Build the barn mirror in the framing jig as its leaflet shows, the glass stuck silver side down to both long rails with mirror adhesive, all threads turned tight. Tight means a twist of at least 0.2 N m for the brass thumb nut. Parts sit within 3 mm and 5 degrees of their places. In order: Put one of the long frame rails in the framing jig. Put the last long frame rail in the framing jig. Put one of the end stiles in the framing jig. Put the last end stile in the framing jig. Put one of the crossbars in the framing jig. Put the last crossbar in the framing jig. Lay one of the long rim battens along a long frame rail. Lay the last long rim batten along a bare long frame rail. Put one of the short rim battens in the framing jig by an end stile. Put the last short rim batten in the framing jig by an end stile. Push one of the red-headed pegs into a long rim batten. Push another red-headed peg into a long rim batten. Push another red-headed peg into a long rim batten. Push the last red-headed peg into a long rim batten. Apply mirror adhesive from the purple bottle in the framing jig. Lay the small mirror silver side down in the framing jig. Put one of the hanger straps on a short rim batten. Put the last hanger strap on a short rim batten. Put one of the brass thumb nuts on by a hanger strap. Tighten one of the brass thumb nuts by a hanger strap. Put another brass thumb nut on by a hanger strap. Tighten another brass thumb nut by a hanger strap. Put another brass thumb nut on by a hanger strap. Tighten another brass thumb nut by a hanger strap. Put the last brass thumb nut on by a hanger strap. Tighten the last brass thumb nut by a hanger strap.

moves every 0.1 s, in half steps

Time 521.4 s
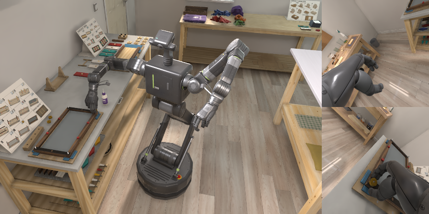C539 R387770574498600500498500400032t515523624i524570625m507571626r490540566l479539559e402730673 L555717475500600500576500565046t515484624i524423625m506423625r490460566l478461560e608646554

R500498496500398500500
R501498498502394501500
R500498500502390501500
R500498500500390500500e449370406
R499498497500406500500
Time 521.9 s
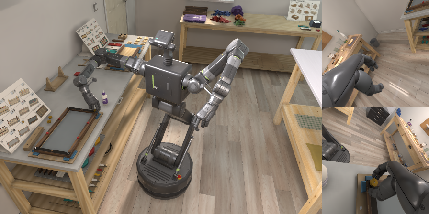C539 R387770575498600499581502441032t515523624i524570625m507571626r490540566l479539559e390706657 L555717475500600500576500565046t515484624i524423625m506423625r490460566l478461560e608646554

R503500495501446498500
hold
R502498501500498500500
hold
hold
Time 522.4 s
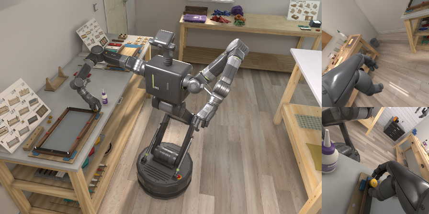C539 R387770574498600499593501462032t515523624i524570625m507571626r490540566l479539559e388699649 L555717475500600500576500565046t515484624i524423625m506423625r490460566l478461560e609646554

R499500497501502498500t500505500i500496500m500494499
R500502496502506496500i500495500
R499500497502512496500t500505500i500495500m500494500
R498500499503524499500t500504500i500496500m500496500
R500500500502556501500t501507498i499497499m500498499
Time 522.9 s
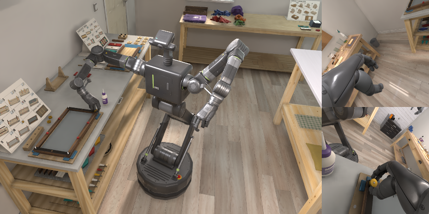C539 R387770574500600500590500456021t515528625i524564625m507565626r490540566l479539559e388700651 L555717475500600500576500565046t515484624i524423625m506423625r490460566l478461560e609646554

R500500500499590502500t502519494i498492497m499492496r500500498l500500498
R501500498497606501500t503528488i498487495m499485493r500500497e553640595
R501498498500608500500t503524491i498488496m499486494r500500497l501500497
R499498497500606500500t503528488i498487495m499485493r500500497
R499498497500604500500t503526489r500500497l501500498
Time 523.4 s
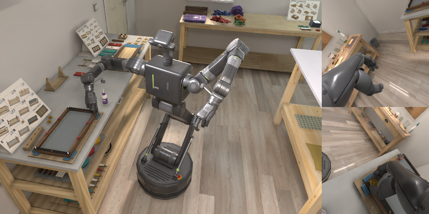C539 R387770574500600500529500404016t515532623i523563625m506564625r490540563l479539556e400728671 L555717476500600500576500565046t515484624i524423625m506423625r490460566l478461560e609646554

R497498497500600500500t502525490i498488496m499486494r500500497l500500498
R497498497500598500500t502523490r500500497l500500498
R496498498500594500500t501522491i499489496m500487494l500500498
R496498498500592500500t501520492i499490497m501488495r500501498l500501498
R496498498502588501500t500519493m500489495
